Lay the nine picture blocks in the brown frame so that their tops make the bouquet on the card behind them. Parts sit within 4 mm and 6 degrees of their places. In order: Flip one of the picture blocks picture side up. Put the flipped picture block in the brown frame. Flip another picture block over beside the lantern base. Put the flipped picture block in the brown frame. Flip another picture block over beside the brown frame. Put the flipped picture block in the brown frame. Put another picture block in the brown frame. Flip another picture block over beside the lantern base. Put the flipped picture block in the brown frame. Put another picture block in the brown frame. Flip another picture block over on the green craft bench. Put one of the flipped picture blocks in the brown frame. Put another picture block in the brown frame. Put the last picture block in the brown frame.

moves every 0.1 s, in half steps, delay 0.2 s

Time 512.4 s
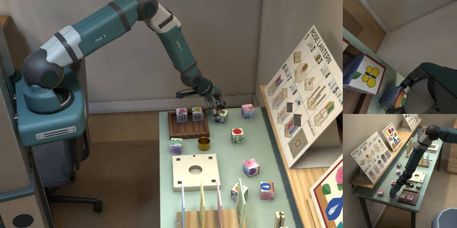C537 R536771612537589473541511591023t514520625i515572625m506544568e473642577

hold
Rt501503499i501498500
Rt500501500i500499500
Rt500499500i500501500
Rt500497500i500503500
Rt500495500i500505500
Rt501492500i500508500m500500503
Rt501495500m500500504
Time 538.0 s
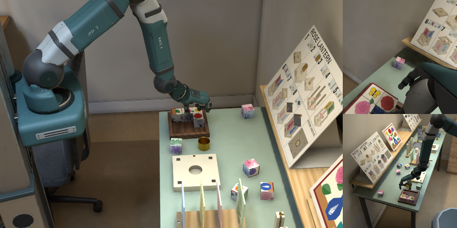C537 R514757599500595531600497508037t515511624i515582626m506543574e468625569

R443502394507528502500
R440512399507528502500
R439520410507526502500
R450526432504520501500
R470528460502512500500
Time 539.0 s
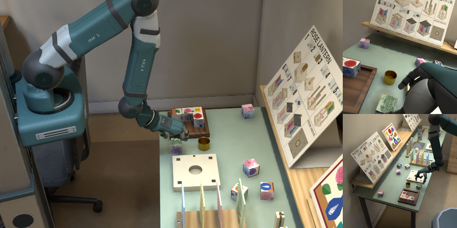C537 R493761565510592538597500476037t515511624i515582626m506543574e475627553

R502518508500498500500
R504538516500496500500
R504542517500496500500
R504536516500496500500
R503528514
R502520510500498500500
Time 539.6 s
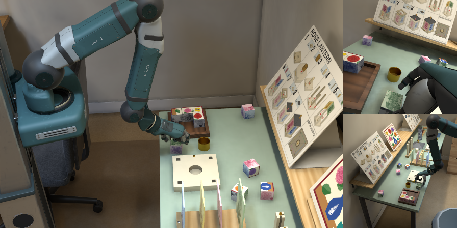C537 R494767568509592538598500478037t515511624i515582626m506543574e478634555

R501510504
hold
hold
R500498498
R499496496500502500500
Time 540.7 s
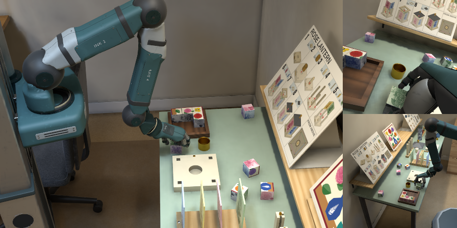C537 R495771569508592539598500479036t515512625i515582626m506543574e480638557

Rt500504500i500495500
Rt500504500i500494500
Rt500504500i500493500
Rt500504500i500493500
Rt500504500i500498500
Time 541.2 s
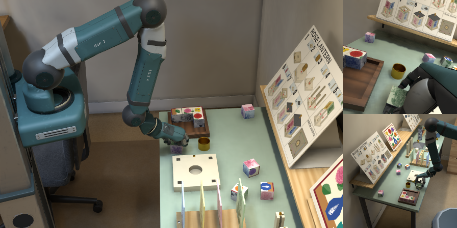C537 R495771569508592539598500479025t516518625i515574626m506543574e480638557

Rt500503499i500495498
Rt500504499i500494498m500500497
R500498500t500505499i501493499
R500486502m500500497
R505476505m500500497
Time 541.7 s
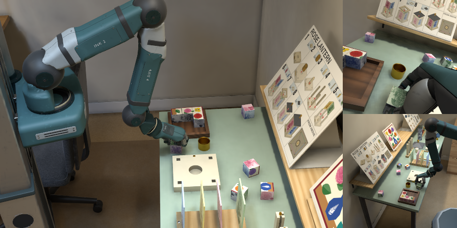C537 R495771569508592539598500479023t515519624i515570625m506544572e480638557

R517486512500498500500
R528504520500496500500
R521516518494492501500
R508518508488484501500
R501510506476470502500
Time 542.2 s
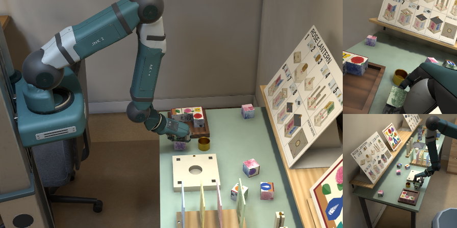C537 R498769572507592539598500482023t515519624i516570626m507544569e478635558

R499500506466458502500
R500498508463452499500
R500500508462448495500
R498500507463446492500
R494500508467448490500
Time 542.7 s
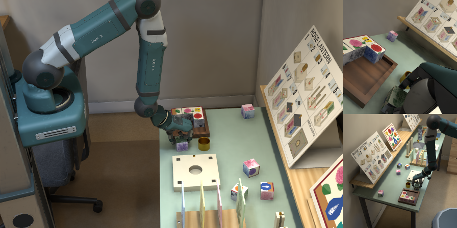C537 R499771573499599513599499516023t516519624i516570626m507544569e476632560

R494500508468448485500
R493500506471452484500
R497496503488480495500
R504490499506510507500
R507486494518534514500
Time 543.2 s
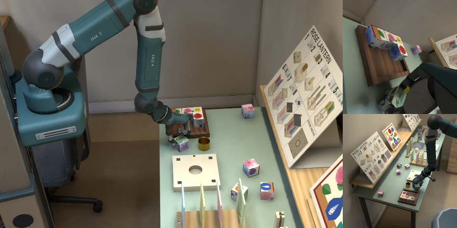C537 R498771574511598485581500558023t516519624i516570626m507544569e474631563

R506488492527548518500
R506492492531554517500
R504494493532554513500
R503496489533554508500
R501498487532552507500
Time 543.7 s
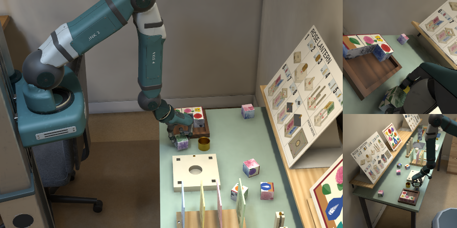C537 R499768573495600505597503524023t515519624i516570626m507544569e473627560

R499500488536552504500
R497502488537552499500
R495504489540550494500
R493508489541546492500
R491512490542542488500
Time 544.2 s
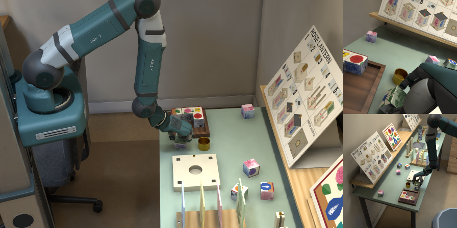C537 R499768572503592540597507477023t515519624i516570626m507544569e476630557

R493512489538536487500
R493508487516516496500
R494506485492498508500
R496508484482490513500
R497508486482488511500
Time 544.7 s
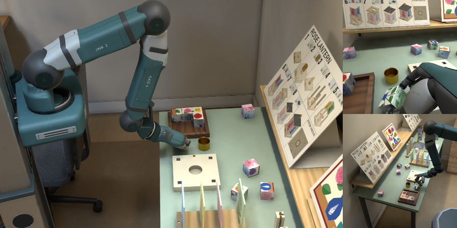C537 R497770569522578559588511453023t515519624i516570626m507544569e482643556

R500508490482486511500
R501508494480482509500
R504504499472468511500
R507498504464456513500
R506498507463450509500
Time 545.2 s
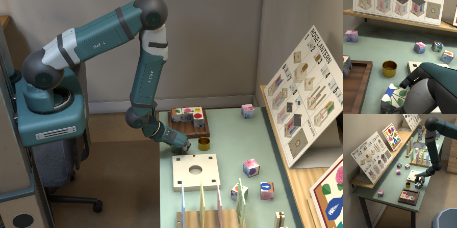C537 R496772566507589545593511464023t515519624i516570626m507544569e481638554

R506498507465448507500
R506498509466446502500t502505500i500495499
R504498509469444499500
R500500510470444497500
R500500510471444493500
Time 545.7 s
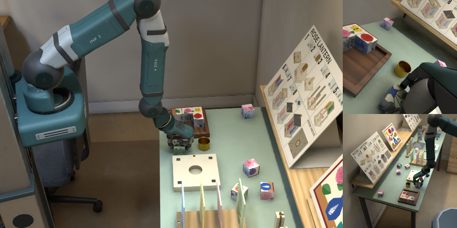C537 R497772566488599511599512508023t516519625i515570626m507544569e476630555

R500500510473444490500
R498500509472444488500t499506499
R496502509473444484500
R496502507475446481500
R494502508476446477500
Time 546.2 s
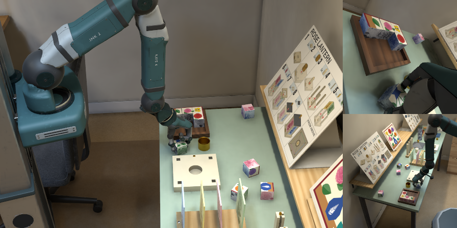C537 R498772567499598480583512554023t517519625i515570626m507544569e475628558

R493504506475448473500
R491504504476450469500
R491504504477454464500
R492504502482462467500
R494504499487474472500
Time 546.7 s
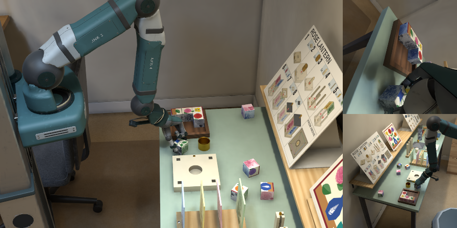C537 R498772569537586466551512585023t516519625i515570626m507544569e475633563

R496504499492486483500
hold
hold
R502500500500500500500t500504499i500496499
Rt500501500i500499500
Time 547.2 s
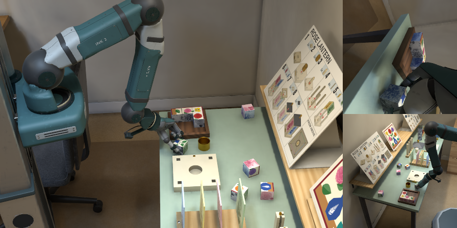C537 R497773569557575467538512592023t516519625i515570626m507544569e478641567

Rt500499500i500501500
R500500500t500497500i500503500
Rt500495500i500505500
Rt499491500i500511500m500500503
Rt499495500i500509500m500500504
Rt500499500m500500504
hold
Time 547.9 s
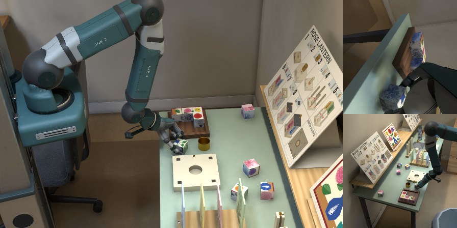C537 R497773569557575467538512592032t516513625i515577626m507543569e478641567

Rt500501500m500500502
R500498500
R500484500
R500466498502502501500
R499452496512514505500
R501448494525528508500
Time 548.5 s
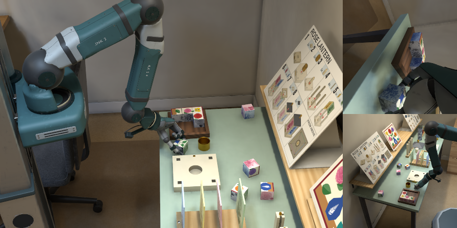C537 R497771569557575467538512592036t515512625i515582626m506543574e477639566

R502460489538542511500
R503476487547554515500
R503486485551558516500
R502490483553558516500
R500490482553558514500
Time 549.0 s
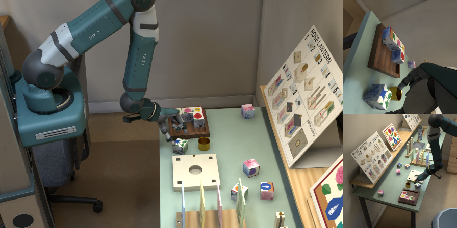C537 R497761567540588474564494577036t515512625i515582626m506543574e473627561

R500492482553558514500
R500494482554556511500
R498496482554558511500
R498498482554556511500
R500498482556556509500
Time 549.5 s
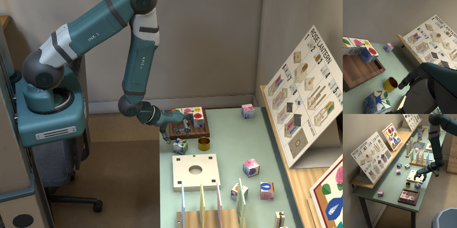C537 R496759564521598506595478524036t515512625i515582626m506543574e475627554

R500500482558556509500
R498504484556552509500
R493508487545542506500
R491510490532528505500
R495506495517516502500
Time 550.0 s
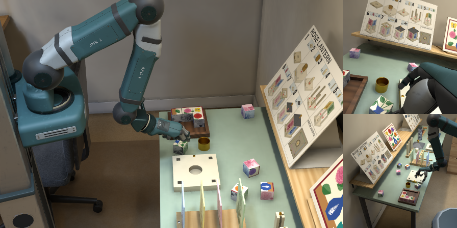C537 R496758561525586545593492464036t515512625i515582626m506543574e479632550

hold
hold
R504518509498496500500
R509534520498494500500
R512538524498492500500
